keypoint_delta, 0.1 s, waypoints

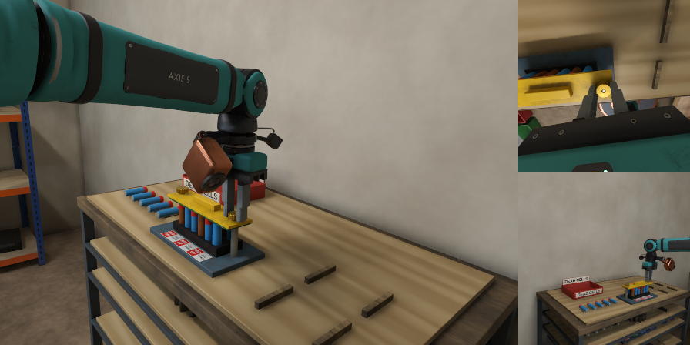R -33 260 666, 0 100 0, 75 0 -66, 24. Base. Camera 377, 1 26 97, 100 -5 0

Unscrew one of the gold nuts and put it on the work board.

R500501500504500495495500503 B500500500
